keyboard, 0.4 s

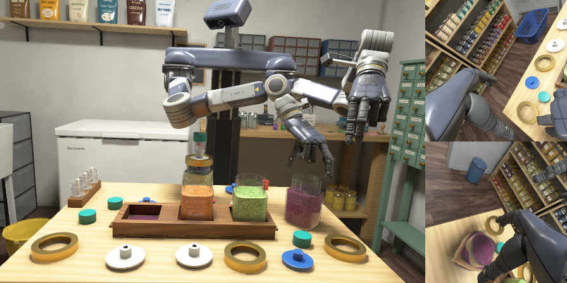R 268 211 750, 0 100 0, 64 0 -77, 96, tips 15 -13 123, 24 106 124, 7 106 126, -10 40 66, -21 39 60. L 319 96 630, 0 100 0, 45 0 89, 96, tips 15 9 124, 24 -102 126, 6 -102 126, -10 -40 66, -21 -39 59. Base. Camera 1187, 1 19 98, 100 -5 0

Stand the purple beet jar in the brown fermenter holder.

R> a1 f36 w2 q1 x7 thumb 0 8 2 index 0 -9 2 middle 0 -7 0 L> x27 thumb 0 -15 1 index -1 14 1 middle 0 15 0
